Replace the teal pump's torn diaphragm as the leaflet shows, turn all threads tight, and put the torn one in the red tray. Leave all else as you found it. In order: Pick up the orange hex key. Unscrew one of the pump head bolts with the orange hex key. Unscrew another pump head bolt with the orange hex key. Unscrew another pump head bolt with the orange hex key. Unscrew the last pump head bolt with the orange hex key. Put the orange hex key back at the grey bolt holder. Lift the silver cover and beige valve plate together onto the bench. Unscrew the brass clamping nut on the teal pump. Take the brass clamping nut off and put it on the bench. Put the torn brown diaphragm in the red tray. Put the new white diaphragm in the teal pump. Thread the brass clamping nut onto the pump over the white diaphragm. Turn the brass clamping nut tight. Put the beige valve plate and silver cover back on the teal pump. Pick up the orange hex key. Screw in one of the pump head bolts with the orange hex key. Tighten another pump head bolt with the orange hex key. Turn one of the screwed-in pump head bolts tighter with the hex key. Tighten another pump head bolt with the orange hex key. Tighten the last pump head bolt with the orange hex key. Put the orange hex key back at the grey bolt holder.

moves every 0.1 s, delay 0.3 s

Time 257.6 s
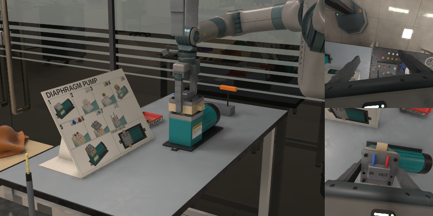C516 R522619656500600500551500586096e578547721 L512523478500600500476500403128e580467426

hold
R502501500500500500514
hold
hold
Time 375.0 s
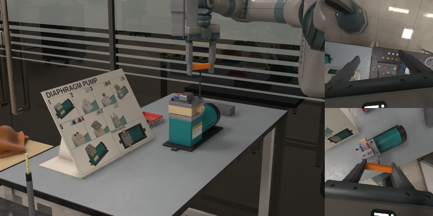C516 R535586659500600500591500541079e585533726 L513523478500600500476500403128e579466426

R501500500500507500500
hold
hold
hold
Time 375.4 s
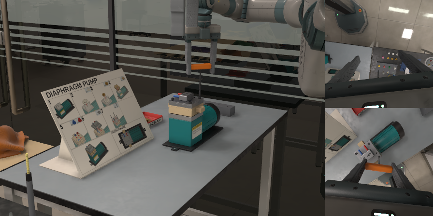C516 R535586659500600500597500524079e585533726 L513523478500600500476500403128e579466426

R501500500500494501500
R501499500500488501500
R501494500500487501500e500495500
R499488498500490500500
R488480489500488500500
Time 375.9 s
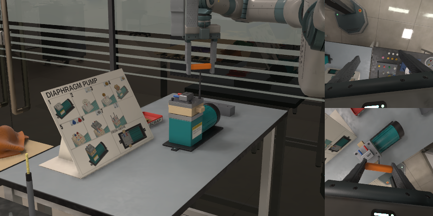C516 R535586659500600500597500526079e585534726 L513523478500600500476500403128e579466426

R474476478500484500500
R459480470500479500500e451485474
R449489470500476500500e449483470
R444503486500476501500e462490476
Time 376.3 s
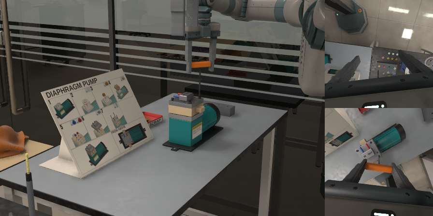C516 R533582658500600500592500539079e580531724 L513523478500600500476500403128e579466426

R447512503500473501500
R462513512500460502500
R480509511500445501500
R493503506500433502500
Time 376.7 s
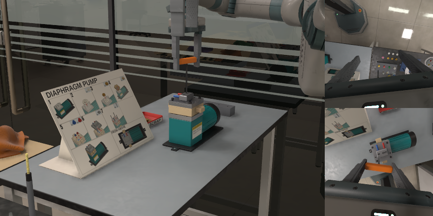C516 R517580649501600500579499561079e567527716 L512523477500600500476500403128e579466426

R499500502500428501500
R501499500500426501500e500499500
R501500501500426500500
R501500501500425500500
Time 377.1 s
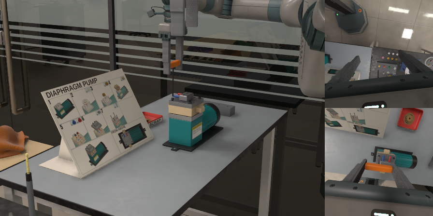C516 R510583652500600500532500595079e565529715 L513523478500600500476500403128e579467426

R501499501500425500500
R502499501500425500500
R502499501500426500500
R502499500501426500500e499500499
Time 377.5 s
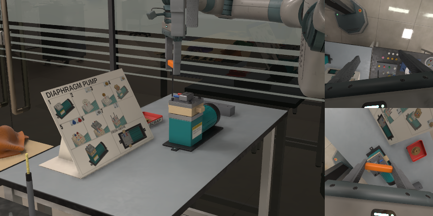C516 R509583652500600500452500588079e566529715 L512523478500600500476500403128e579467426

R501499500501425500500
R501499500501425500500
R501500500500425500500
R501499501500425500500
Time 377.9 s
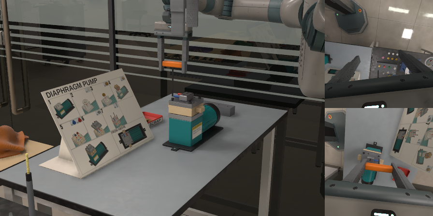C516 R510582652500600500403500525079e565529715 L513523478500600500476500403128e579466426

R501499501500425500500
R501499501500425500500e499499500
R501499500501425500500
R501499500501425500500
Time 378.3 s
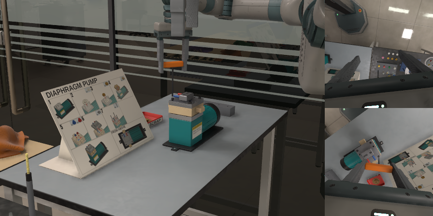C516 R509583652500600500416500446079e566530715 L512523478500600500476500403128e579466425

R501498500501425500500
R502499500500425500500
R502500500500429500500e500498500
R502500501500448500500
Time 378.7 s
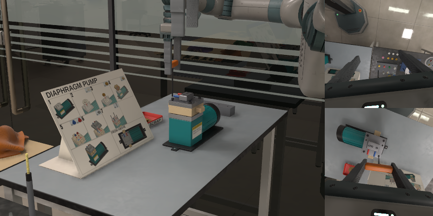C516 R509582652500600500483500401079e565530715 L513523478500600500476500403128e580467426

hold
R501499500500488500500
R501499500
hold
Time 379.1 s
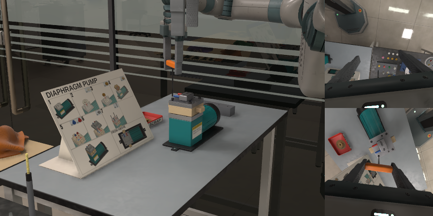C516 R510583652500600500552500414079e565529715 L513523478500600500476500403128e579467426

hold
hold
hold
hold
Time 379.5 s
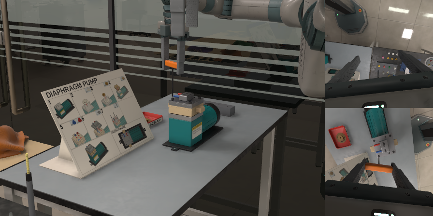C516 R510583652500600500557500418079e565529715 L513523478500600500476500403128e579467426

R502499501
R502499502
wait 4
R501501500
R501503499
R501506499
R501507500
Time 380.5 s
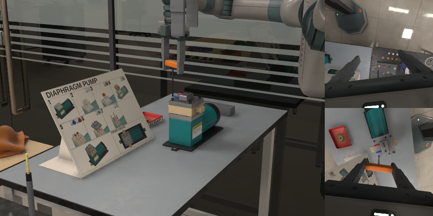C516 R510583653500600500557500418079e566529715 L513523478500600500476500403128e579467426

hold
R501503500
hold
hold
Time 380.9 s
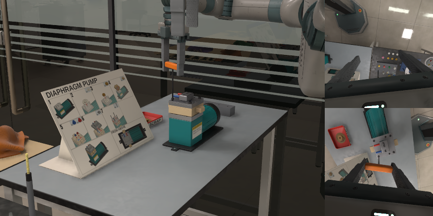C516 R510584653500600500557500418079e566530715 L513523478500600500476500403128e579467426

hold
R501499500
R501497500499502501500
R502496500499514501500
R502497500499526501500
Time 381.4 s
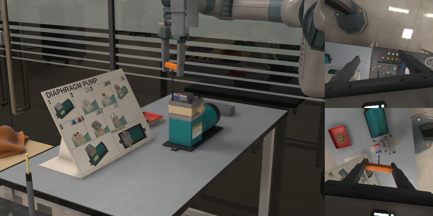C516 R510584652500600501557500418079e565530715 L513523478500600500476500403128e579467426

R502500501500525500500
R502504501
R501505501
R501503500500502500500
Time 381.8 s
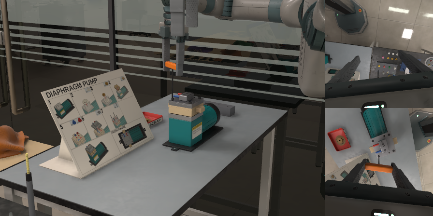C516 R510584652499600500543500410079e566530715 L512523478500600500476500403128e579467426

hold
hold
hold
R501500500
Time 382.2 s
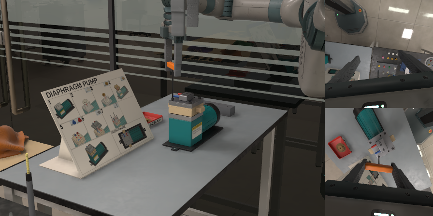C516 R510584652500600501534501406079e566530715 L513523478500600500476500403128e579466426

R501497500500502500500
R501496500499514500500
R501496500499528500500
R502497501500540500500
R502498501500543500500
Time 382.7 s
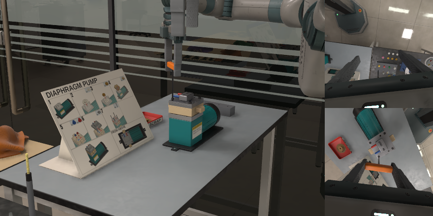C516 R510584652500600500530500405079e565530715 L512523478500600500476500403128e579467426

R501500501500532500500
R501502500
R501504500500507500500
R501505500
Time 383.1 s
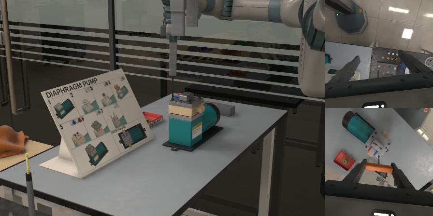C516 R510583653500600500488500401079e566530715 L513523478500600500476500403128e579467426

hold
hold
hold
hold
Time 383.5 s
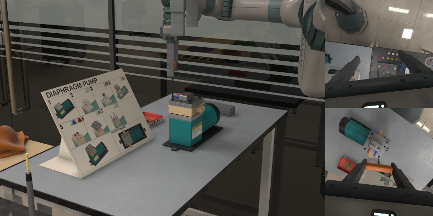C516 R510584652500600501482501402079e565531715 L513523478500600500476500403128e579466426

hold
hold
R502500500500522501500
R502500500500545501500
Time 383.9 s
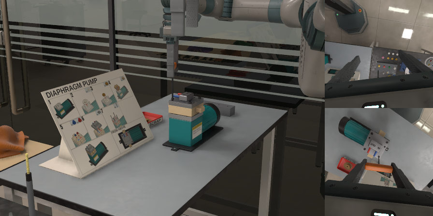C516 R510585653500600500482500402079e565531715 L512523478500600500476500403128e579467426

R501500501499564501500
R501500501499571500500e500500500
R501501501499574500500
R501501500499574500500
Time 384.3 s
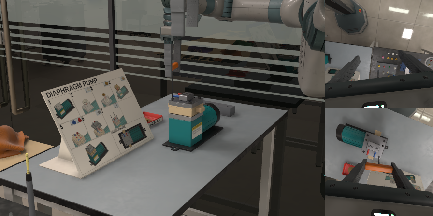C516 R510585652499600501448500415079e565531715 L513523478500600500476500403128e579467426

R502501500500574500500
R502501500500574500500
R502501500500574500500e500500500
R502500500499574501500
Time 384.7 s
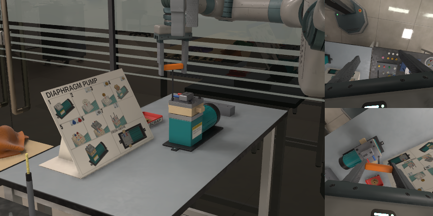C516 R510585653500600500402500479079e566531715 L513523478500600500476500403128e579466426

R502500500499574501500
R502501500499574500500
R501500500499574500500
R501500500499574500500e499501499
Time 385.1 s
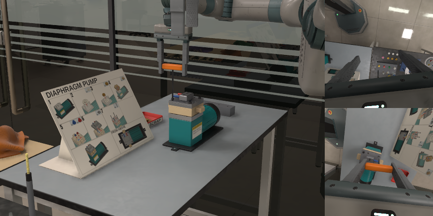C516 R510585653499600501418499557079e566531715 L513523478500600500476500403128e579466426

R501500500499575500500
R501501500499575500500
R501501500499575500500
R501501500500574500500e498499499
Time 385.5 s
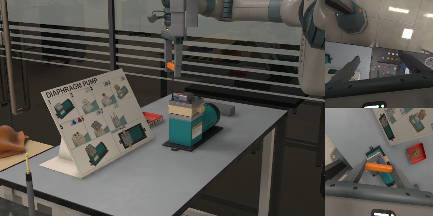C516 R510585653500600500485500599079e566531715 L512523478500600500476500403128e579466426

R501500500500574500500
R501500500500574500500
R501500500499574500500
R501501500499574501500
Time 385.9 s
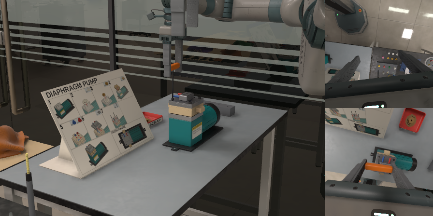C516 R510585653500600500562500578079e566531715 L513523478500600500476500403128e579466426

R501501500499574501500
R501500500500570500500
R501497500500552500500
R501494500500526500500
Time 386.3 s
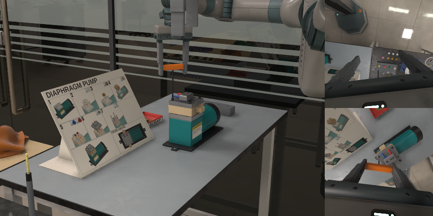C516 R510585653500600500600500508079e566532715 L513523478500600500476500403128e579466426

R501494500500489500500e499495499
R502494500500458500500e500496500
R502497500500438501500e500496500
R502499500500430500500
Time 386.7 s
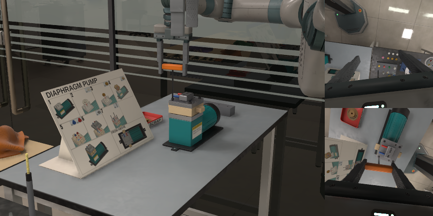C516 R510584652500600500595500469079e565531715 L512523478500600500476500403128e579466426

R501499501500427500500
R501498501500426500500
R501499501500426500500
R502499501500426501500
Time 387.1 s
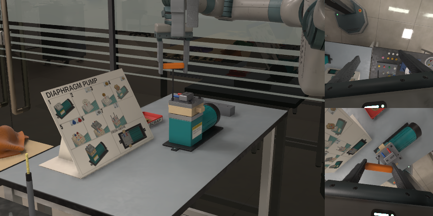C516 R510584652500600500592500539079e565531715 L513523478500600500476500403128e579466426

R501499501500426501500
R501499501500425500500e500500500
R501499500500425500500
R501499500501425500500
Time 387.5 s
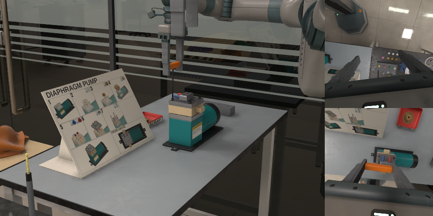C516 R510584652499600500535500594079e566531715 L513523478500600500476500403128e579466426

R502500500500426500500
R502499501500426500500
R502499501500426500500e500499500
R501499501500425500500
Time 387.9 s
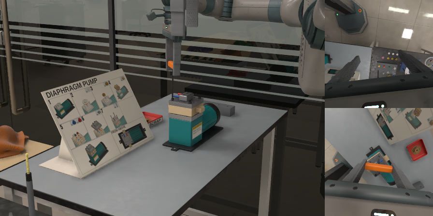C516 R510584652500600500455499589079e565531715 L512523478500600500476500403128e579466426

R501499501500425500500
R501499500500425500500
R501499500500426500500
R501499500501426500500
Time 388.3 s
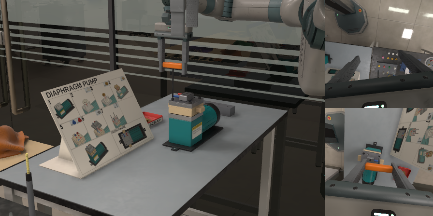C516 R510584653500600500404500528079e566531715 L513523478500600500476500403128e579466426

R501499500501425500500e499497500
R501499500501425500500
R501499500500425500500
R501499500500426500500
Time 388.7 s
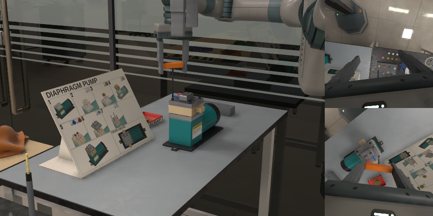C516 R510584653500600500414500449079e565531715 L513523478500600500476500403128e579466426

R501499501500426500500
R501500501500429500500
R501501501500448500500
R502503500500470500500
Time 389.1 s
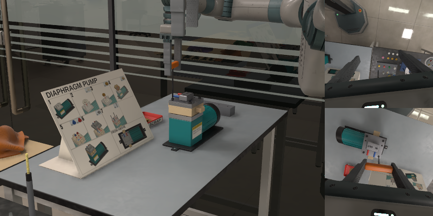C516 R510584652500600500479500402079e565531715 L513523478500600500476500403128e579466426

R502504500
R502504500
hold
hold
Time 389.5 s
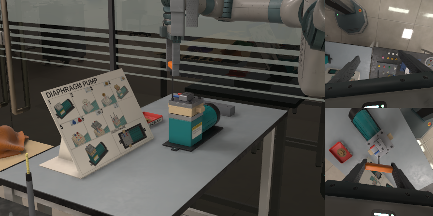C516 R510584652500600500524500403079e565532715 L513523478500600500476500403128e579466426

hold
R501500500500523500500
R501501500500545500500e500500500
R501501501500564500500
R501501501499571500500
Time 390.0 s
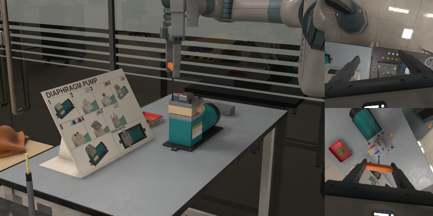C516 R510585652500600500525500403079e565532715 L513523478500600500476500403128e579466426

R501501501499574500500
R501501501499575500500e500501500
R501501501500575500500
R502501500500575500500
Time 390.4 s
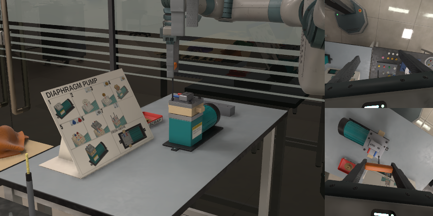C516 R510585653500600500460500408079e566532715 L513523478500600500476500403128e579466425

R502501500500575501500
R502501500500575501500
R502501501499575500500e500499500
R501501501499575500500
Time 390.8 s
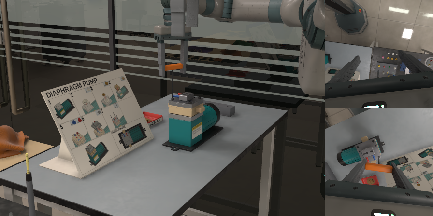C516 R510585653500600500406500467079e565532715 L513523478500600500476500403128e579466426

R501501501499575500500
R502500500499574500500
R502500500500574500500
R502501500500574500500
